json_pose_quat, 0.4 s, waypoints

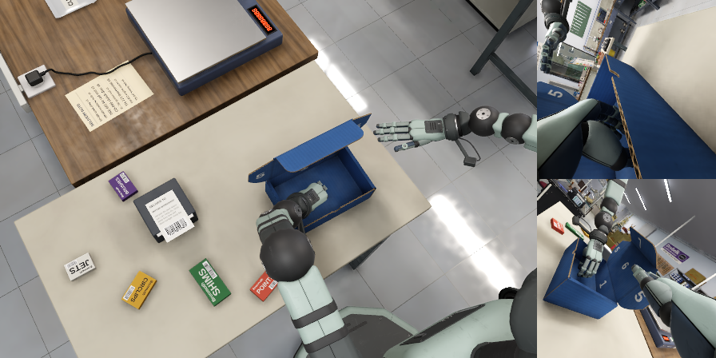R 516 -220 135, 20 37 -91, 43 80 42, 25, tips 46 87 63, 22 120 81, 4 129 86, -16 120 84. L 519 22 18, 25 -7 -96, -14 98 -11, 30, tips 12 -18 104, 18 -61 106, 4 -60 105, -10 -61 102. Base. Camera 211 340 1210, 32 -19 -93, -45 -89 3
{"right": {"position": [0.516, -0.220, 0.135], "rotation": [0.054, 0.240, 0.947, 0.209], "gripper": 0.025, "thumb": [0.046, 0.087, 0.063], "index": [0.022, 0.120, 0.081], "middle": [0.004, 0.129, 0.086], "ring": [-0.016, 0.120, 0.084]}, "left": {"position": [0.519, 0.022, 0.018], "rotation": [0.124, -0.078, 0.988, -0.047], "gripper": 0.030, "thumb": [0.012, -0.018, 0.104], "index": [0.018, -0.061, 0.106], "middle": [0.004, -0.060, 0.105], "ring": [-0.010, -0.061, 0.102]}, "base": [0.000, 0.000, 0.000]}

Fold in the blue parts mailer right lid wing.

{"right": {"position": [0.519, -0.228, 0.133], "rotation": [0.052, 0.237, 0.949, 0.201], "thumb": [0.047, 0.087, 0.063], "index": [0.023, 0.120, 0.081], "middle": [0.004, 0.128, 0.085], "ring": [-0.015, 0.122, 0.082]}, "left": {"position": [0.517, 0.023, -0.001], "rotation": [0.115, -0.078, 0.989, -0.055], "thumb": [0.022, -0.017, 0.105], "middle": [0.004, -0.061, 0.105], "ring": [-0.010, -0.060, 0.102]}}
